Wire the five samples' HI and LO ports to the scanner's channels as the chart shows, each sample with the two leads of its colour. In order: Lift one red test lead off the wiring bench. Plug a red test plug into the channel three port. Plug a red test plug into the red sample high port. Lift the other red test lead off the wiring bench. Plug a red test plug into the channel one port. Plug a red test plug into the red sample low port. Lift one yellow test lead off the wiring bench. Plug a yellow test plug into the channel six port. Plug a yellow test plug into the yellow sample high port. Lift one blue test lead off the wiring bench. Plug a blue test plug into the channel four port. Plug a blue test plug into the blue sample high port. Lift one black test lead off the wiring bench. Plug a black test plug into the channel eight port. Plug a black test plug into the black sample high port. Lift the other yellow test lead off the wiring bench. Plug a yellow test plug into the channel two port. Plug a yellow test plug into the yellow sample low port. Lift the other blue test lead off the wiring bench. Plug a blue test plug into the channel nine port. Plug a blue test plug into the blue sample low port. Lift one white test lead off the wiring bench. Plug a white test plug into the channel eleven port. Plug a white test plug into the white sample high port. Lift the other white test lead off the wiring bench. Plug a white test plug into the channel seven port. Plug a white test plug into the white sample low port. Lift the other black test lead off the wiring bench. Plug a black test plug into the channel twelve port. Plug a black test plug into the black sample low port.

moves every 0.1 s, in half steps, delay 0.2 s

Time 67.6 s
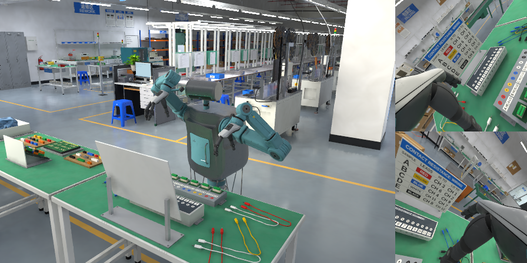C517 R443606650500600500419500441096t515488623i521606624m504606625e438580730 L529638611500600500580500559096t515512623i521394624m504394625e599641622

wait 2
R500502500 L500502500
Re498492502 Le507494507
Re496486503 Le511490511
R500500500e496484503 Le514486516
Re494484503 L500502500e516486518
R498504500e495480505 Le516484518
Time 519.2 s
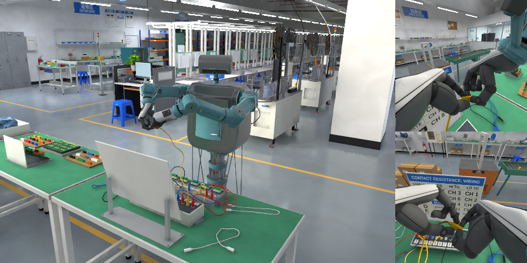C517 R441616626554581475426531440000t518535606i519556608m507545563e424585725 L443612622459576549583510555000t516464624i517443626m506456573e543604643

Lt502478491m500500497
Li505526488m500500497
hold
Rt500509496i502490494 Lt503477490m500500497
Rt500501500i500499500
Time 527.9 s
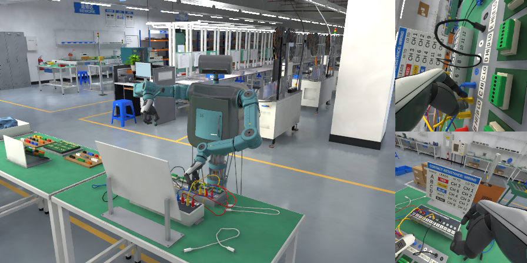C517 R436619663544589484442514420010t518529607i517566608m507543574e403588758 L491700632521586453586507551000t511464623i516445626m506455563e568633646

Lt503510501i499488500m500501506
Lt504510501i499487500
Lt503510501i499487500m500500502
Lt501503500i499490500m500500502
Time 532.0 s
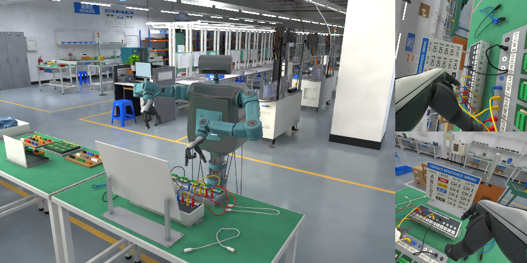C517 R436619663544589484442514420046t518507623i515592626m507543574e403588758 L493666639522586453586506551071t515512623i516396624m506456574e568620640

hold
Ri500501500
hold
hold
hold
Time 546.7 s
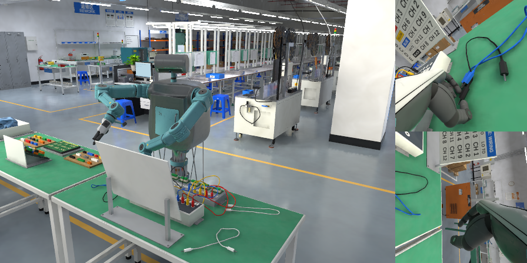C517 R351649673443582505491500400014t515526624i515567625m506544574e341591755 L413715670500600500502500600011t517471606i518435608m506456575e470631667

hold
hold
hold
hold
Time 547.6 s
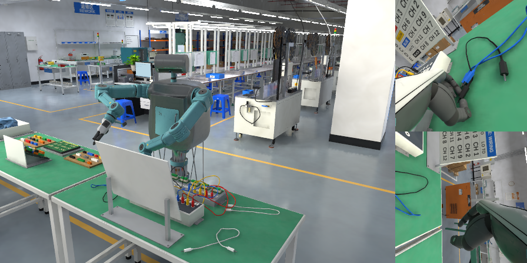C517 R351649673443582505491500400014t515526624i515567625m506544574e341591755 L413715670500600500502500600006t517468607i518438608m506456575e470631667

Lt500501499i500502499
Lt501494496i501507495m500500497
Lt502488493i503512492
Lt502487493m500500497
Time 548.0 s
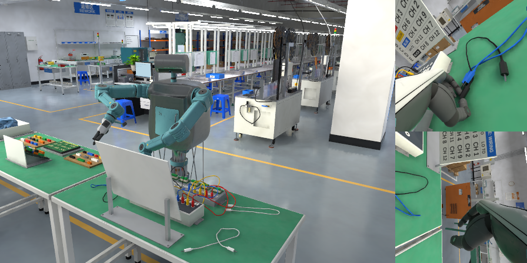C517 R351649673443582505491500400014t515526624i515567625m506544574e341591755 L413715670500600500502500600004t517467606i518442608m506456574e470631667

Lt501492497i500509496m500500497
L500496500t502494498i494506497m500500497
L500490500t503495499i494507496m500500497
L500482498m500500497
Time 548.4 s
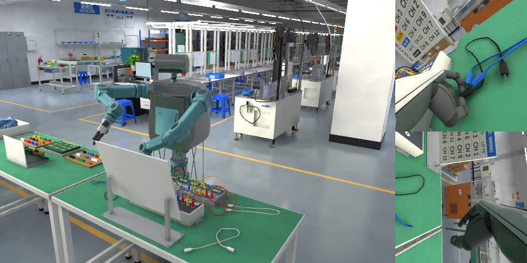C517 R351649673443582505491500400014t515526624i515567625m506544574e341591755 L414715670500600500502500600000t516464604i526445607m507456571e470631667

L500474500
L500460500i501508496m500500497
L500442498t501492497i501508497m500500497
L503424494e507456473
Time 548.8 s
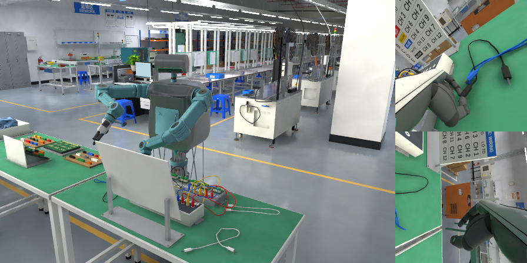C517 R351649673443582505491500400014t515526624i515567625m506544574e341591755 L414712670500600500502500600000t518464605i519445607m507456567e471629666

L503408492i501509495m500499498e508444471
L503398488t502490495i502511493m500499498e512440469
L504394484t502488494i503512492e516442472
L506396481498502500500t502486493i503513491e517442474
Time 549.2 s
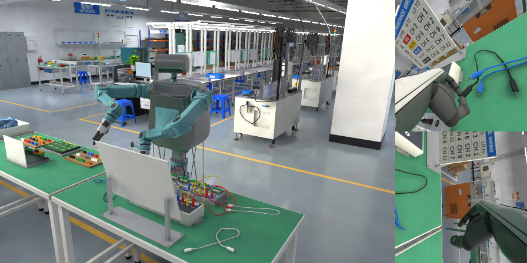C517 R351649673443582505491500400014t515526624i515567625m506544574e341591755 L414694669499600500502500600000t518464605i519445608m507455564e473621660

L507398477496502500500t502485492i504515490e517440478
L505400474494502499500t502483491i504516489e519442480
L506400470492504501500t502484491e520440482
L506400466492504501500t502483490i504517488e522434485
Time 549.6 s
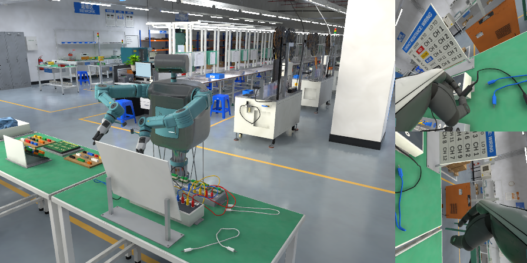C517 R351649673443582505491500400014t515526624i515567625m506544574e341591755 L415672664499600498503502600000t519463605i519446607m507455563e477608655

L506402465492504501500e519418490
L505402460490504501500e521418494
L503404458490504501500e531432494
L502406454490506501500e533444496
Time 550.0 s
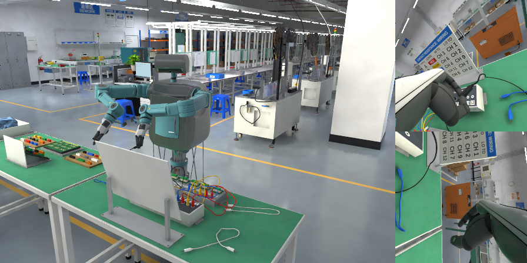C517 R351649673443582505491500400014t515526624i515567625m506544574e341591755 L416651657498600492506508599000t519463605i519446607m507455563e481594651

L500408452488506503500e528450499
L496408449488506503500e528454501
L492410447486506502500e524460503
L484414446484508502500e517460506
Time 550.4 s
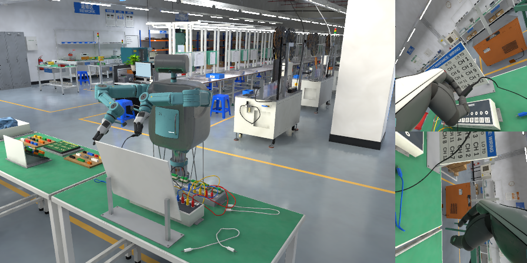C517 R351649673443582505491500400014t515526624i515567625m506544574e341591755 L417633648496599485510515598000t519463605i519446607m507455563e487581651

L474418446481508504500
L455424454477510505500
L433436468475512505500
L417456488473514505500
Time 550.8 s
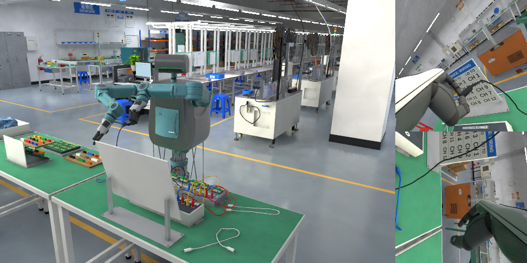C517 R351649673443582505491500400014t515526624i515567625m506544574e341591755 L412613635493596473515528595000t519463605i519446607m507455563e491573652

L406474513471514507500t501484491e430490528
L403486535471514507500e421500533
L407488549471514507500e421510535
L426484547475512505500e438506533
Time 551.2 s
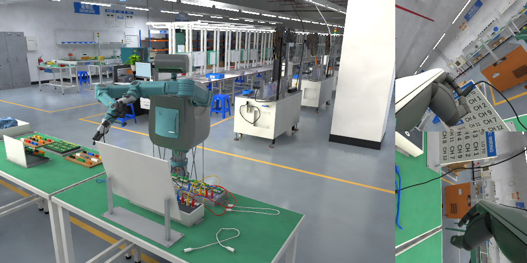C517 R351649673443582505491500400014t515526624i515567625m506544574e341591755 L394604634486589456523546586000t518463605i519446607m507455563e480569656

L449472534485508504500
L475462521487504506500
L493456511477502509500
L499454506468500512500
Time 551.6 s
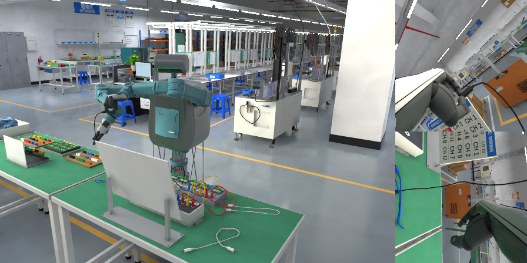C517 R351649673443582505491500400014t515526624i515567625m506544574e341591755 L380599642480581444527559576000t518462605i519446607m507455563e467570663

L502456504466500514500
R510502501 L502456504464500514500e497480512
R530508504 L502452502464500512500
R547514492 L502448502466500512500
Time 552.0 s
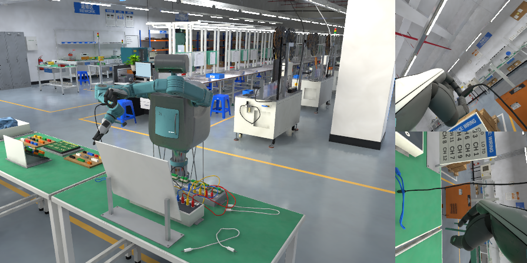C517 R351649673443582505491500400014t515526624i515567625m506544574e341591755 L380589642474565428521576561000t517462605i519446607m507455563e466567665

R558522469 L502444502466500512500
R562526453e544514437 L500446502471500511500
R564528451e548514437 L500452500479500508500
R566528458 L502466500487500505500
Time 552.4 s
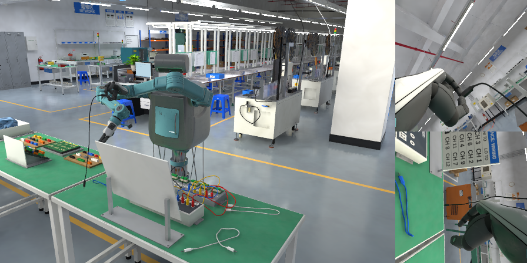C517 R361652670443582505491500400014t515526624i515567625m506544574e345593749 L380577642469542415514591540000t517462605i519446607m507455563e465563668

R569530464 L502484500494500503500
R570530468
R570532470
R553530462 L500500500t503484492i504518487
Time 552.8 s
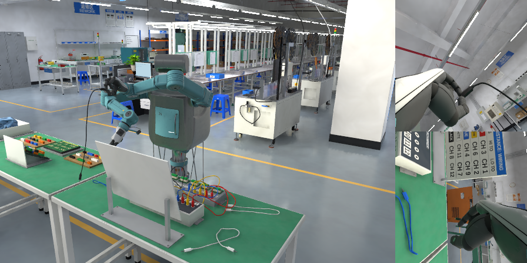C517 R376658661443582505491500400014t515526624i515567625m506544574e356597736 L380570642468534412511594532000t517462605i519446607m507455563e465561669

R525526447e550516468
R499518441
R484508452
R484502470
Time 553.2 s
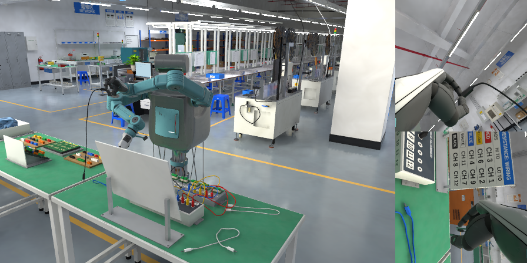C517 R384664652443582505491500400014t515526624i515567625m506544574e367602728 L380570642468534412511594532000t517463605i519446607m507455563e465561669

R490500487
hold
hold
hold
